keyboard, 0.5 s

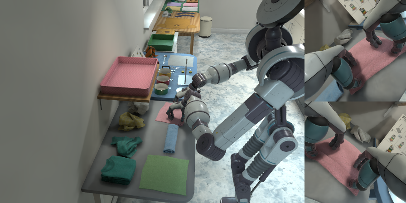R 215 1128 1613, 3 100 -1, -98 3 18, 47, tips 22 22 153, 30 90 154, 6 89 154. L 165 1129 1471, 3 100 -2, 87 -4 -50, 53, tips 21 -21 153, 30 -95 154, 6 -95 154. Base. Camera 1892, -1 56 83, 100 1 0

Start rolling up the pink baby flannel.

R> d3 s2 j1 z7 thumb 0 -1 0 index 0 3 0 middle 0 3 0 L> d4 f1 s1 x27 thumb 1 -26 -4 index -1 17 -2 middle 0 9 -2
